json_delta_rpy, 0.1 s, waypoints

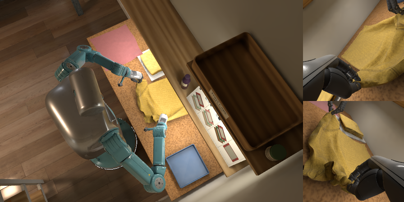R 375 -231 67, 0 0 -100, 83 56 0, 0, tips 15 44 122, 23 57 125, 4 55 124. L 407 93 94, 0 0 -100, -88 47 0, 0, tips 17 -44 122, 24 -56 125, 4 -53 124. Base. Camera 108 -497 1698, 17 25 -95, 81 -59 -1

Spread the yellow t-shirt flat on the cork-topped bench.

{"right": {"position": {"x": 0.2, "y": 0.1, "z": 7.3}, "thumb": {"thumb_x": 2.7, "thumb_y": 19.8, "thumb_z": -9.3}, "index": {"index_x": -2.6, "index_y": -17.7, "index_z": -8.0}, "middle": {"middle_x": 0.0, "middle_y": -7.1, "middle_z": -3.0}}, "left": {"position": {"x": -0.7, "y": -0.1, "z": 6.8}, "rotation": {"roll": 0.1, "pitch": -0.1, "yaw": 0.0}, "thumb": {"thumb_x": 1.5, "thumb_y": -20.7, "thumb_z": -10.4}, "index": {"index_x": -4.1, "index_y": 17.7, "index_z": -8.2}, "middle": {"middle_x": -0.1, "middle_y": 4.3, "middle_z": -2.5}}}
